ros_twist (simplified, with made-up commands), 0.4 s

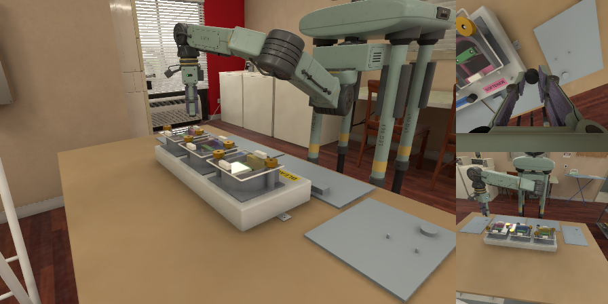R 615 -313 140, 1 -1 -100, -51 -86 0, 23. Base. Camera 1073 501 309, -56 -75 -34, -79 61 -3

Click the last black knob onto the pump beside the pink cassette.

twist: {linear: {x: -0.008, y: 0.155, z: -0.016}, angular: {x: 0.01, y: 0.00, z: 0.91}}
gripper: {position: 0.014}
cmd_vel: {linear: {x: 0.000, y: 0.000}, angular: {z: 0.000}}
